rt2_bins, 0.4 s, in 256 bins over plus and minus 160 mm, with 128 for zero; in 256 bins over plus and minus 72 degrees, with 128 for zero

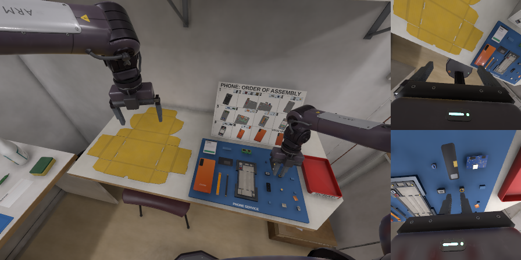R 422 -426 48, -26 10 -96, -34 -94 -1, 21. L 536 110 339, 0 0 -100, 0 -100 0, 110. Base. Camera 135 -14 702, 67 -9 -74, -13 -99 0

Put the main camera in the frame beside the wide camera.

0 123 118 124 129 130 128 207 128 128 128 128 128 128 0 128 128 128
